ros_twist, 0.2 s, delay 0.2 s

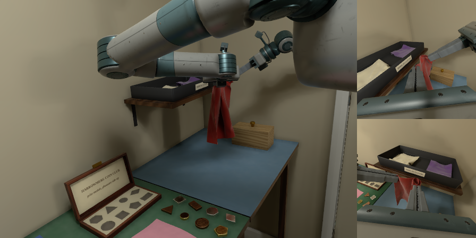R 639 -136 405, 65 54 -54, 64 -77 -1, 2. L 616 -43 403, 81 -46 -36, -50 -87 0, 2. Base. Camera -258 605 589, 85 -44 -30, -48 -87 -8

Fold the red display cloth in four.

right_twist: {linear: {x: -0.003, y: -0.002, z: -0.010}, angular: {x: 0.02, y: -0.02, z: -0.04}}
right_gripper: {position: 0.022}
left_twist: {linear: {x: -0.007, y: 0.002, z: 0.018}, angular: {x: 0.06, y: 0.06, z: 0.03}}
left_gripper: {position: 0.000}
cmd_vel: {linear: {x: 0.000, y: 0.000}, angular: {z: 0.00}}
